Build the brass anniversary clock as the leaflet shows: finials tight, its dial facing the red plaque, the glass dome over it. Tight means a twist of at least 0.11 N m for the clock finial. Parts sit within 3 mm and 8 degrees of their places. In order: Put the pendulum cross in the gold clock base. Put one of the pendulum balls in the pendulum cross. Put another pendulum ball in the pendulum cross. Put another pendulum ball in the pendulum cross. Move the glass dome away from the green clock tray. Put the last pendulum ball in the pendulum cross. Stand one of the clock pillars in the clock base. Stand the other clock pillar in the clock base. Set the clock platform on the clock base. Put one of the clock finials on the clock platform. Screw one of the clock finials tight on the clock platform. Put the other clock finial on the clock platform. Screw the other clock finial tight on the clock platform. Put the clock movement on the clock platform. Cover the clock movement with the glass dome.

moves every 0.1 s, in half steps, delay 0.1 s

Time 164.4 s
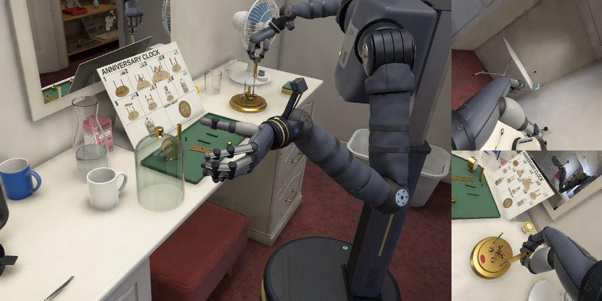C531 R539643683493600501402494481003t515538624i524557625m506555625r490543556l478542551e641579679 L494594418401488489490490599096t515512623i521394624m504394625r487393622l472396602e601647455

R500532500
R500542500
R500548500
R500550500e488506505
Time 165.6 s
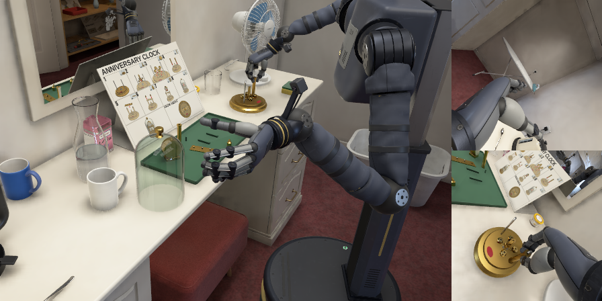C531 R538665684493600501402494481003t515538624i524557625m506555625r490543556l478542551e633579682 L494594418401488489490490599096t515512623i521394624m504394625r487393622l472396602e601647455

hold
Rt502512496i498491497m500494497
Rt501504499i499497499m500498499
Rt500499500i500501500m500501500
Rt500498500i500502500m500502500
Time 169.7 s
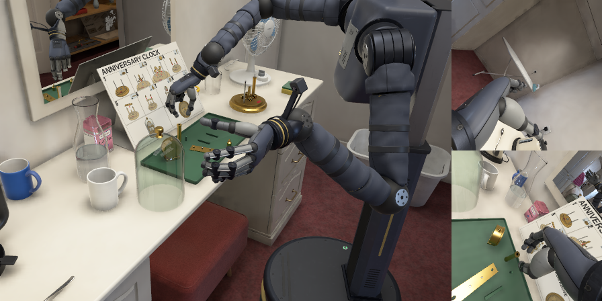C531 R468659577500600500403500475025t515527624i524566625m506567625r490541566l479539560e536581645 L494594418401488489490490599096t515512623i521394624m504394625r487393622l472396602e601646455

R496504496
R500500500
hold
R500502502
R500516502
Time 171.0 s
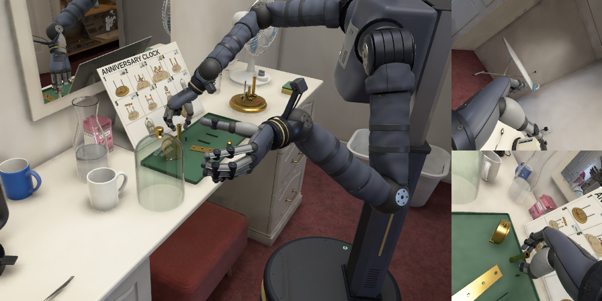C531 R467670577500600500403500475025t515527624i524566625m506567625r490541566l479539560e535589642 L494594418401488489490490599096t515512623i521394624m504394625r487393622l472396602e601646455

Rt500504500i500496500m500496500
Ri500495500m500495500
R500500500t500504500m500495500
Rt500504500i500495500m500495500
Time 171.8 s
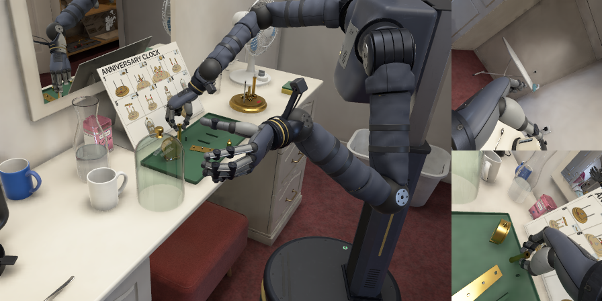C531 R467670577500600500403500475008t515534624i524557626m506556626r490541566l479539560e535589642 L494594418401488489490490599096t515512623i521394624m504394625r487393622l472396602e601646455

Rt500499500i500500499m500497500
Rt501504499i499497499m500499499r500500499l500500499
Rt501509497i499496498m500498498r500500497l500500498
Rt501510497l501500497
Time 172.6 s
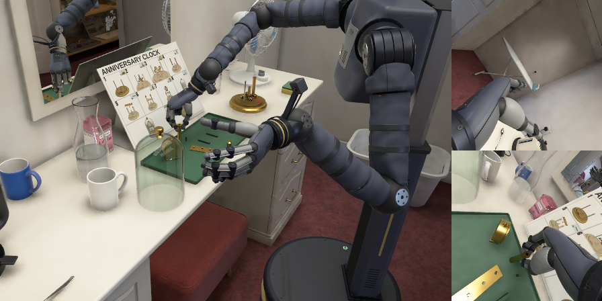C531 R467671577500600500403500475005t515535624i524556625m506555625r490541561l479540555e535589642 L494594418401488489490490599096t515512623i521394624m504394625r487393622l472396602e601646455

R500496500t502515495i498491496m499493497r500500497l500500498
R500492500i498491497l500500498
R500486500r500501497l500501498
R502480500l500501498e498482504
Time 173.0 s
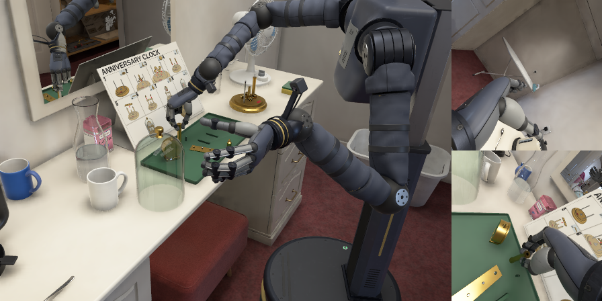C531 R467669577500600500403500475004t515536624i524556625m506554625r490541558l479540553e535588643 L494594418401488489490490599096t515512623i521394624m504394625r487393622l472396602e601646455

R500474500
R500472500r499501499l500501499
R502482500
R500492502
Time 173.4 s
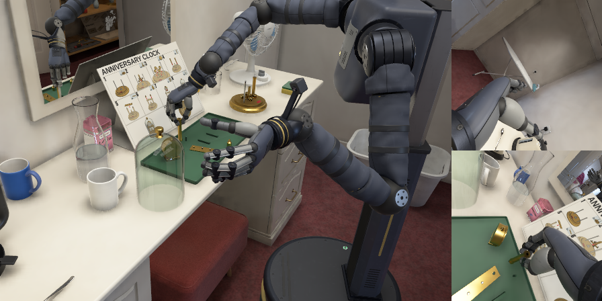C531 R467664577500600500403500475004t515536624i524556625m505554625r490542557l478541551e535585644 L494594418401488489490490599096t515512623i521394624m504394625r487393622l472396602e601647455

Rr500501499
hold
R502498502
R511492513 L500500500
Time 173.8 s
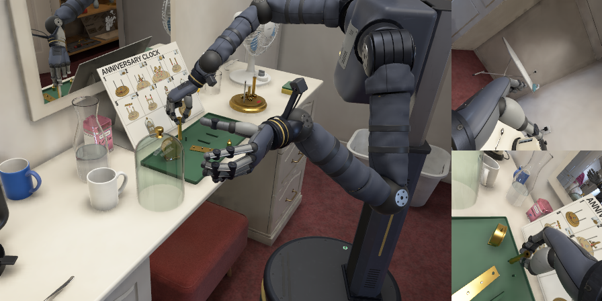C531 R467664578500600500403500475004t515536624i524556625m505554625r490543556l478541551e535584644 L494594418401488489490490599096t515512623i521394624m504394625r487393622l472396602e601647455

R522484530
R532476545
R539470558
R546464568e549472566
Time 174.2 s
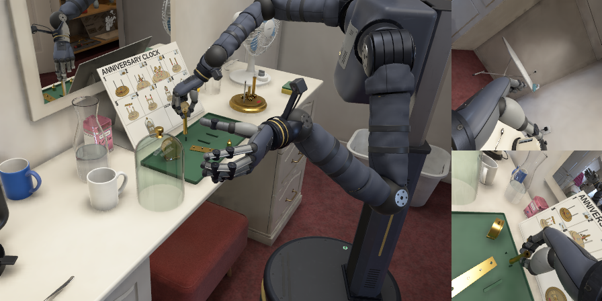C531 R475658588499600500403500475003t515536624i524556625m505554625r490543556l478541551e541581654 L494594418401488489490490599096t515512623i521394624m504394625r487393622l472396602e601647455

R552458575498502502500t502515495i497490496e560464573
R554456577t503517494i497489496
R556456579t503518494m500493497
R554454579500502500500i498488495
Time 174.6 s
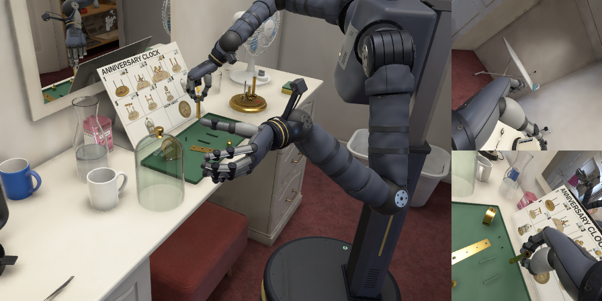C531 R486649605498600499403498476003t515537624i524556626m506554625r490543556l478541551e556575670 L494594418401488489490490599096t515512623i521394624m504394625r487393622l472396602e601647455

R556456579
R557458581500502500500e592478550
R557462581498502500500
R557466583498502500500
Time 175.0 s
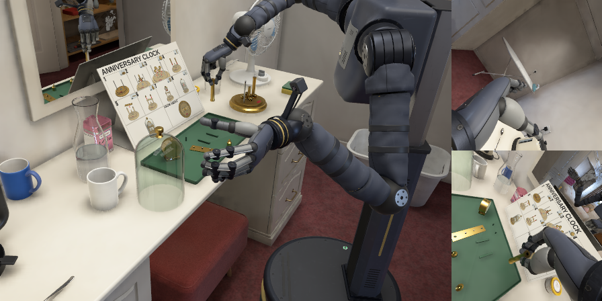C531 R499640623497600498402497478003t514537624i525555625m506554625r490543556l478541551e577571681 L494594418401488489490490599096t515512623i521394624m504394625r487393622l472396602e601646455

R557470583
R557474583500502500500
R557480585
R559486585500502500500
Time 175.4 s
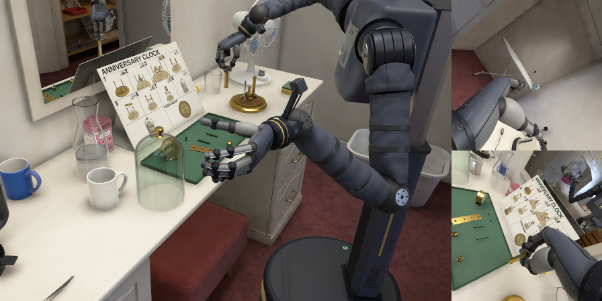C531 R510635639497600498402496479003t514537624i525555625m506554625r490543556l478541551e602572687 L494594418401488489490490599096t515512623i521394624m504394625r487393622l472396602e601646455

R559490585
R555498581498502500500
R550504572e581522487
R543506562e565524485
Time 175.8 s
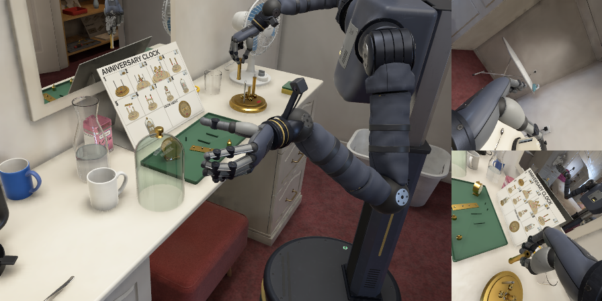C531 R522634656496600497402495481003t514537624i525554625m506554625r490543556l478541551e623577685 L494594418401488489490490599096t515512623i521394624m504394625r487393622l472396602e601647455

R534508549e549516488
R521514532
R513520517
R503514506
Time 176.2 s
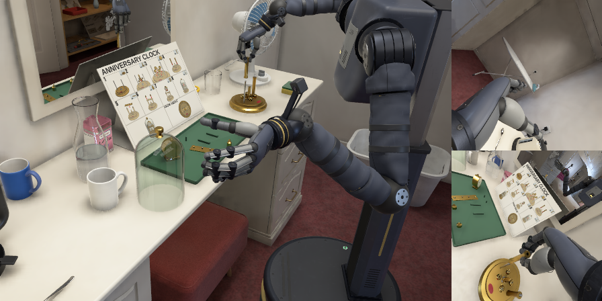C531 R527638664496600497402496481003t514537624i525554625m506554625r490543556l478541551e630579683 L494594418401488489490490599096t515512623i521394624m504394625r487393622l472396602e601646455

hold
R500500500
hold
R500500500502500500500
R500502498506500502500
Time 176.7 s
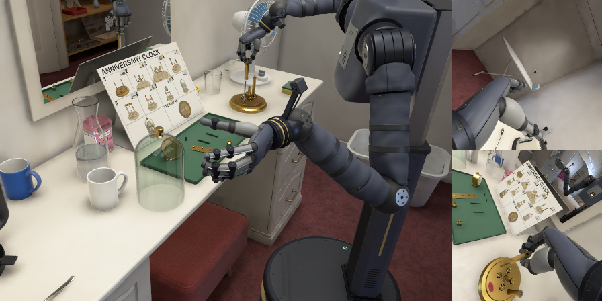C531 R527638664496600498402496481003t514537624i525554625m506554625r490543556l478541551e630579683 L494594418401488489490490599096t515512623i521394624m504394625r487393622l472396602e601646455

R500504498508500505500t504518493i496488495
R500504498
hold
hold
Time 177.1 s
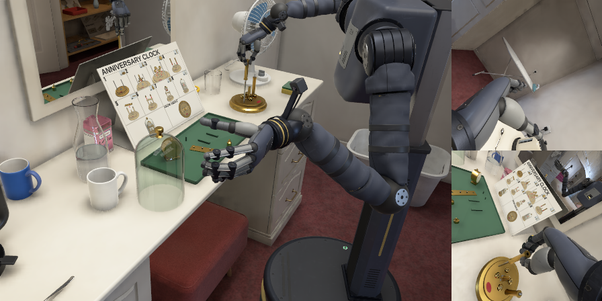C531 R527639664494600501402495481003t515537624i524555625m506554625r490543556l478541551e631579683 L494594418401488489490490599096t515512623i521394624m504394625r487393622l472396602e601646455

hold
R500502500
R500504498
R500506498
R500508500498500500500
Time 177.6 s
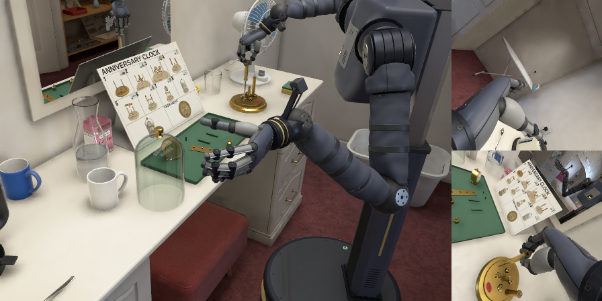C531 R527640663494600501402495481003t515537624i524555625m506554625r490543556l478541551e630578683 L494594418401488489490490599096t515512623i521394624m504394625r487393622l472396602e601646455

R500508500
R500508500
R500508500
R500508500
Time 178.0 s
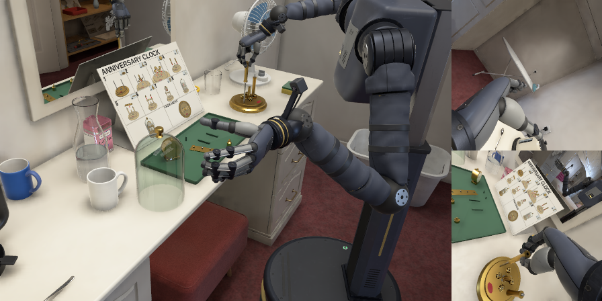C531 R527642664494600500402495481003t515537624i524555625m506554625r490543556l478541551e630578683 L494594418401488489490490599096t515512623i521394624m504394625r487393622l472396602e601646455

hold
hold
hold
R500516500
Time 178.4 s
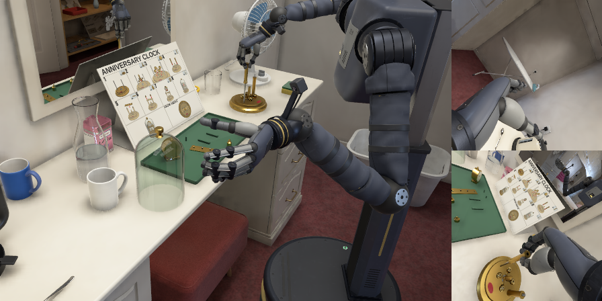C531 R527643663494600500402494481003t515537624i524555625m506554625r490543556l478541551e630578683 L494594418401488489490490599096t515512623i521394624m504394625r487393622l472396602e601646455

R500532500
R500544500
R500548500
R502550500
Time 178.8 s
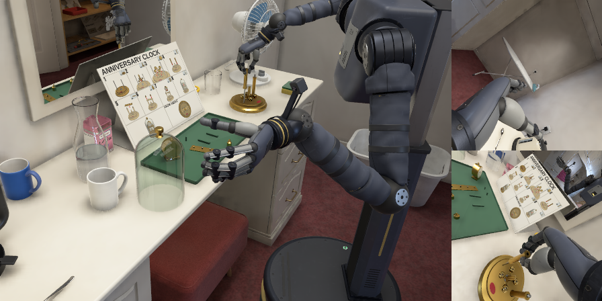C531 R527651663494600500402495481003t515537624i524555625m506554625r490543556l478541551e627577684 L494594418401488489490490599096t515512623i521394624m504394625r487393622l472396602e601646455

R502550500
R500546498
R500542500
R500534500
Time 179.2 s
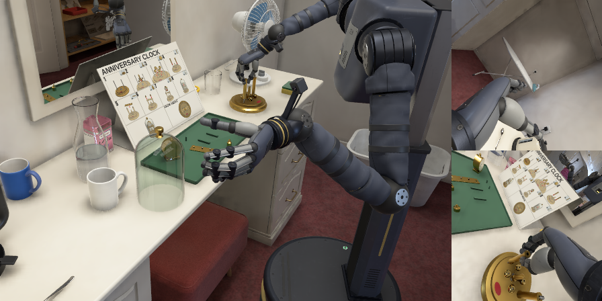C531 R527662663495600500402495481003t515537624i524555625m506554625r490543556l478541551e621576686 L494594418401488489490490599096t515512623i521394624m504394625r487393622l472396602e601646455

R500524500
R500510500
hold
hold
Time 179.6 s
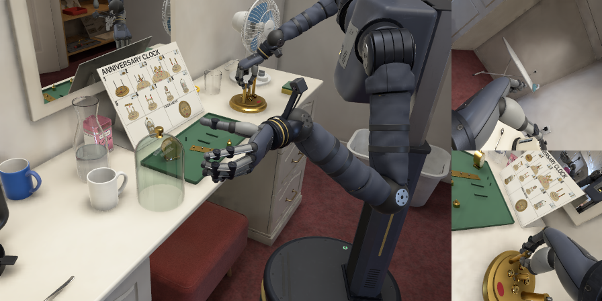C531 R527664663494600500402494481003t515537624i524555625m506554625r490543556l478541551e619576686 L494594418401488489490490599096t515512623i521394624m504394625r487393622l472396602e601646455

hold
Rt502509497i498494497m500496498
Rt500499500i500499500m500499500
Rt500499500i500501500m500502500
Rt500498500i500503500m500503500
Rt500497500i500504500m500504500
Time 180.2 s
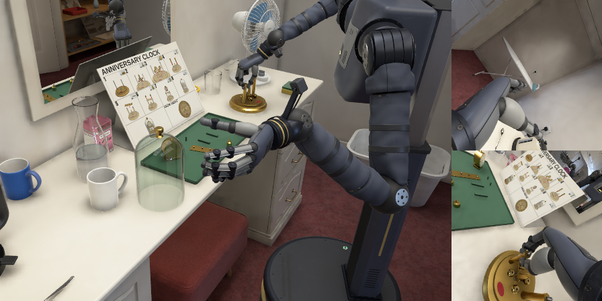C531 R527664663494600500402494481006t515534624i524556626m506555625r490543556l478541551e619576686 L494594418401488489490490599096t515512623i521394624m504394625r487393622l472396602e601646455

Rt500493500i500509500m500510500r500499502l500499502
Rr500499504l500499504
Rt500497500l500499503
Ri499501500r500499506l501499505
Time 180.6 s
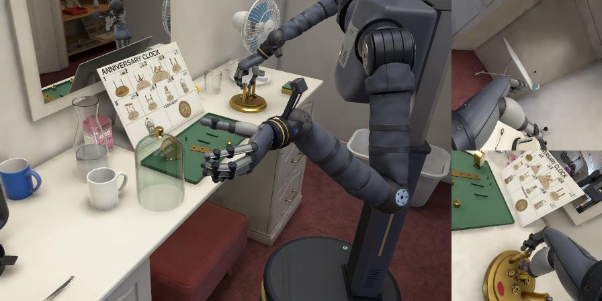C531 R527664663494600500402495481022t515528624i524565626m506565625r490542559l478540554e619576686 L494594418401488489490490599096t515512623i521394624m504394625r487393622l472396602e601646455

Rr500499505l501499504
R499496492r500499505l501499504
R498488482r500500502
R497480470r500500502
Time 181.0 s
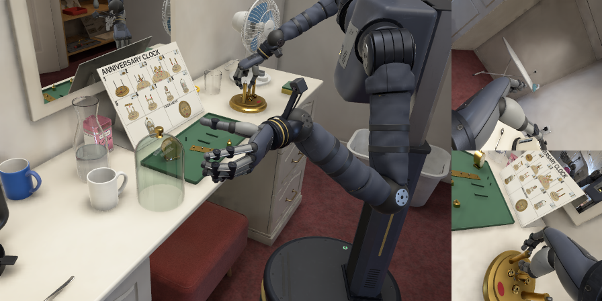C531 R527663662494600500402495481022t515529624i523565626m506566625r490540565l479539559e619576686 L494594418401488489490490599096t515512623i521394624m504394625r487393622l472396602e601646455

R497474460r500500501
R494472447500498500500
R487474437500494498500
R482482432500490498500
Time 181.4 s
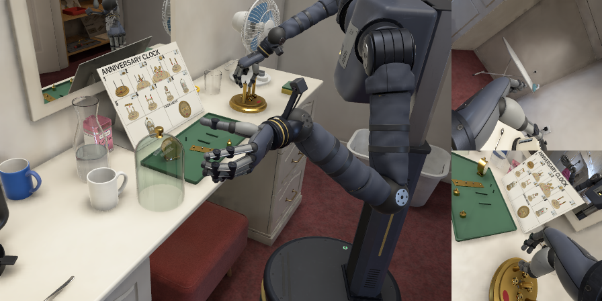C531 R526658651495600500402495479022t515529624i523565626m506566625r490540566l479539559e617576686 L494594418401488489490490599096t515512623i521394624m504394625r487393622l472396602e601646455

R481494436500488500500
R486502453500490500500
R494502477
hold
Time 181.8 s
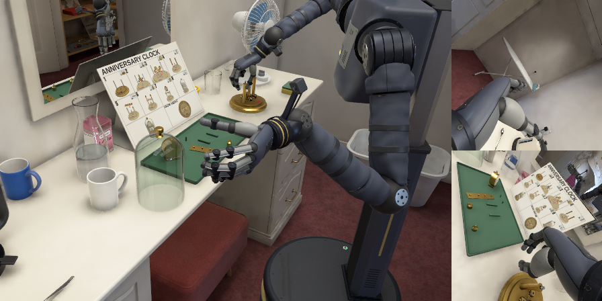C531 R522657641495600500404495472022t515529624i523565626m506566625r490540566l479539559e609575687 L494594418401488489490490599096t515512623i521394624m504394625r487393622l472396602e601646455

hold
hold
Ri500501500
Rt500495501i500506501m500496498
Rt500483503i498519503m499484486
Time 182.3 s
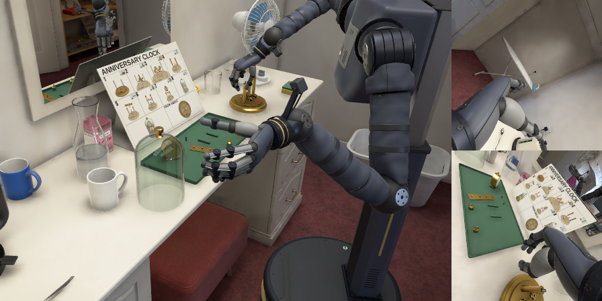C531 R523657641495600500404495472022t515529624i523566626m506566625r490540566l479539559e609575687 L494594418401488489490490599096t515512623i521394624m504394625r487393622l472396602e601646455

Rt500470501i497532500m499479469
Rt501467498i494531497m501482460
Rt500475496i494522495m501492468
Rt500486497i495511497m501499480
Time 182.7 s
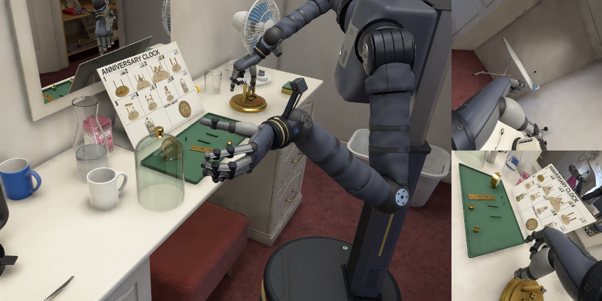C531 R523657641495600500404495473059t515497625i519599626m505543588r490540566l479539559e609575687 L494594418401488489490490599096t515512623i521394624m504394625r487393622l472396602e601646455

Ri497504499
Rm500501496
hold
R498500498t500509501i500496501
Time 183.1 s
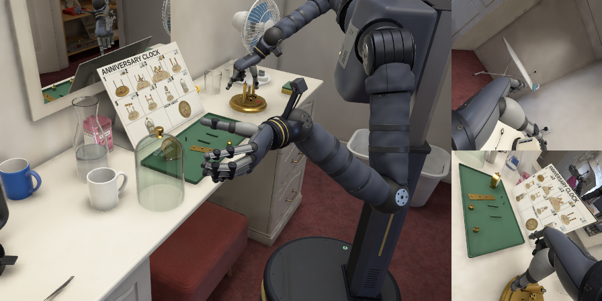C531 R523657641495600500404495473072t515488623i515606624m506543575r490540566l479539559e609575687 L494594418401488489490490599096t515512623i521394624m504394625r487393622l472396602e601646455

R491502483500498500500t500516501i500489502
R485504465500494500500t500516498i500488501
R475508446500486500500t500512493i500486496
R470512433500478498500t501513485i500489491
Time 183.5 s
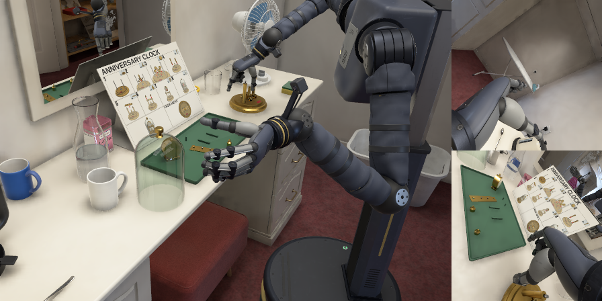C531 R520658636495600500405495469049t515504623i515594625m506543575r490540566l479539559e601575687 L494594418401488489490490599096t515512623i521394624m504394625r487393622l472396602e601646455

R466516423500470498500t501510485i501487483
R465516419500466500500t500504491i501490486
R465518421500464500500t500504495i500497492
R468520425500464498500t499500500i499501500
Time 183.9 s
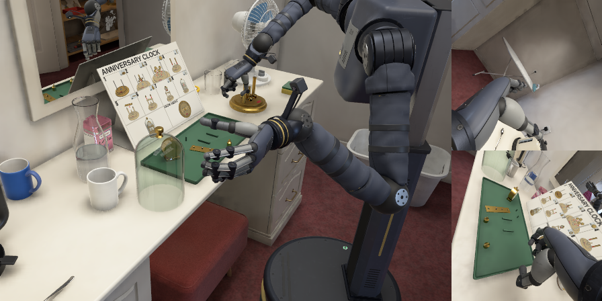C531 R513661619496600499414496449031t516515608i516577608m506543575r490540566l479539559e580575683 L494594418401488489490490599096t515512623i521394624m504394625r487393622l472396602e601646455

R470520429500464498500t500505499i500497499m500500498r500500499e417504465
R470522431500464500500t500501499i500497499m500500499r500499500e427512464
R472524431500464500500t501504499i501497499r500500499e427516458
R470524431500464500500t501500499m500500501r500500501e428518452
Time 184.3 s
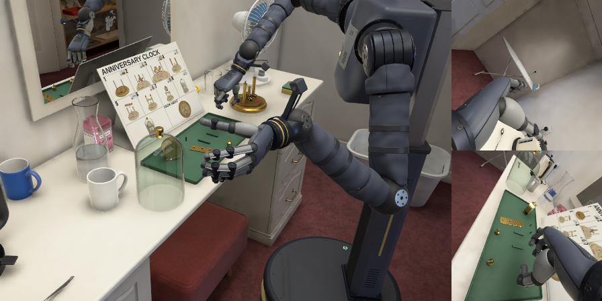C531 R505667602498600499434498425026t516518607i516576608m506543574r490540566l479539559e563576674 L494594418401488489490490599096t515512623i521394624m504394625r487393622l472396602e601647455

R470528431500464498500e434524450
R470530429500464498500i500501500e440536447
R470534429502464500500t500499500e445544443
R468534427500466500500e449552437
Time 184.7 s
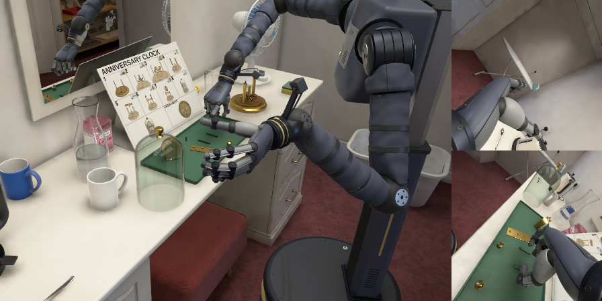C531 R500673588500600499453499411026t516518606i517576608m506543574r490540566l479539559e549584662 L494594418401488489490490599096t515512623i521394624m504394625r487393622l472396602e601646455

R470532431500470500500e457552438
R471530439500476500500e465546441
R476526452500484500500e472534449
R483520462500492502500e481524462
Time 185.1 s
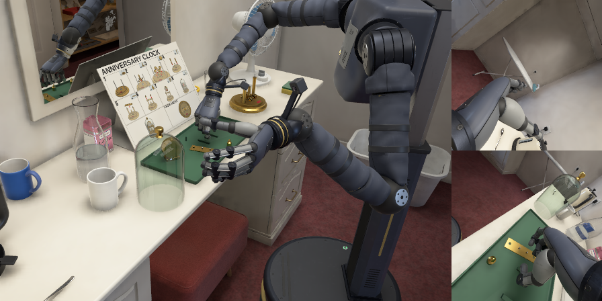C531 R493680574501600500473500404027t516518606i516576608m506543574r490540566l479539559e541593649 L494594418401488489490490599096t515512623i521394624m504394625r487393622l472396602e601647455

R492510479
hold
R500500500500500500500
hold
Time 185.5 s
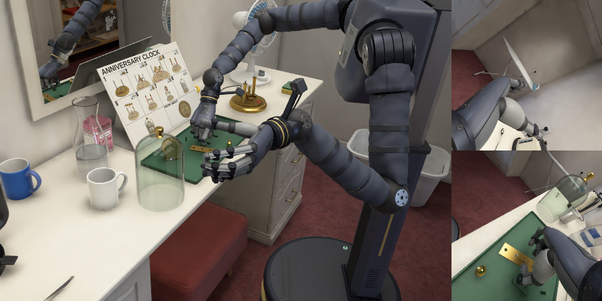C531 R491682570500600500475500403027t516518606i516576608m506543574r490540566l479539559e540595647 L494594418401488489490490599096t515512623i521394624m504394625r487393622l472396602e601647455

R500500500
R500502500
R500514502
R500526502
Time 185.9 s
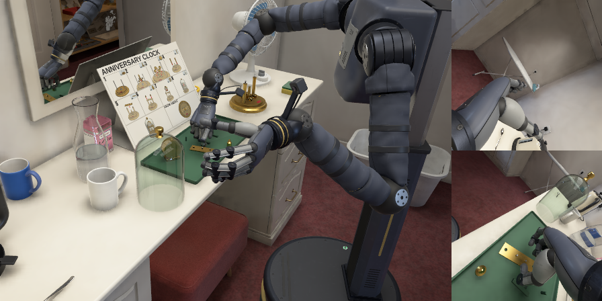C531 R491683570500600500475500403027t516518606i516576608m506543574r490540566l479539559e540596647 L494594418401488489490490599096t515512623i521394624m504394625r487393622l472396602e601647455

R500532502
R500532502
R500526502
R502518500
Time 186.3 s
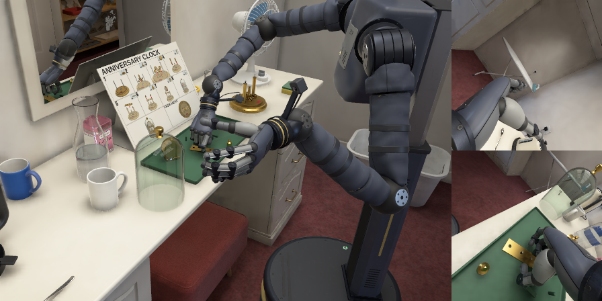C531 R491690571500600500475500403027t516518606i516576608m506543574r490540566l479539559e541601645 L494594418401488489490490599096t515512623i521394624m504394625r487393622l472396602e601647455

R500510500
hold
hold
hold
hold
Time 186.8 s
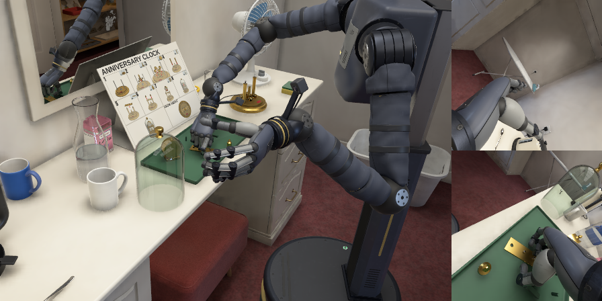C531 R491690571500600500475500403027t517518606i516576608m506543574r490540566l479539559e541602644 L494594418401488489490490599096t515512623i521394624m504394625r487393622l472396602e601647455

Rt499504500i500496500
Rt500505500i500495500
Ri501495500
Ri501495500
Ri500495500
